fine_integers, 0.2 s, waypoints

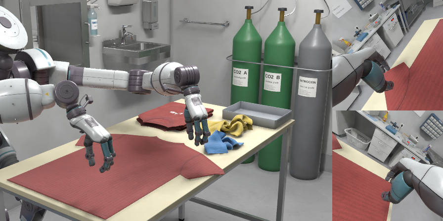R 883 -74 135, 0 0 -100, 100 9 0, 43, tips 21 26 153, 30 89 155, 6 89 154. L 942 356 123, 0 1 -100, -93 37 1, 42, tips 21 -27 153, 30 -89 155, 6 -89 154. Base. Camera 2039 -984 764, -65 70 -29, 73 68 0
88289,-7403,13539,21173,23207,-43,4258,2148,2628,15285,2967,8928,15486,596,8922,15447,94175,35552,12348,-17645,25990,103,4194,2140,-2701,15307,2961,-8931,15484,599,-8938,15443,0,0,0

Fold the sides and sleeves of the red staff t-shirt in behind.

90769,-9336,12202,21014,23270,-3,4228,2156,2595,15329,2967,8873,15497,592,8980,15452,95773,34861,11271,-17410,26071,113,4153,2163,-2725,15308,2961,-8876,15496,595,-8983,15448,5,2,0
